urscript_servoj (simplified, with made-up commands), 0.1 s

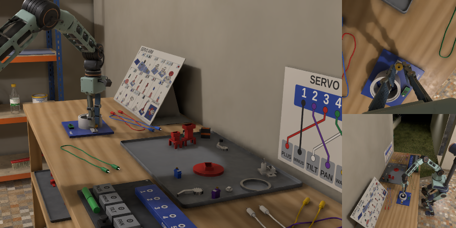R joints -14 46 29 82 -24 60 -84, 510 312 59, -1 -1 -100, -73 -68 1, 25. Torso joints 288. Base. Camera 95 -1373 540, 39 88 -25, 91 -40 1
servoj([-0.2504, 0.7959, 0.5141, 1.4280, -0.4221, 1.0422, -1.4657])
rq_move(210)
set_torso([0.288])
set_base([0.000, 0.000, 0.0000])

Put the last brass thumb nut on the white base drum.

servoj([-0.2520, 0.8026, 0.5112, 1.4314, -0.4256, 1.0318, -1.4634])
rq_move(254)
